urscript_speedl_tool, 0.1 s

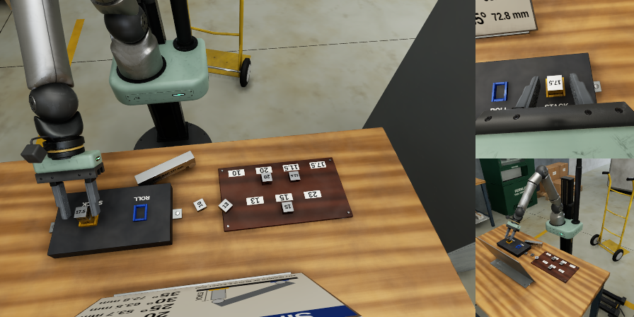R -322 554 229, 8 74 -67, -99 0 -12, 48. Camera 1446, 1 84 54, 100 -1 0

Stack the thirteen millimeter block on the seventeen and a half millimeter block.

speedl(in_tool([0.025, 0.003, -0.071, 0.00, 0.00, 0.00]), a=5)
rq_move(143)
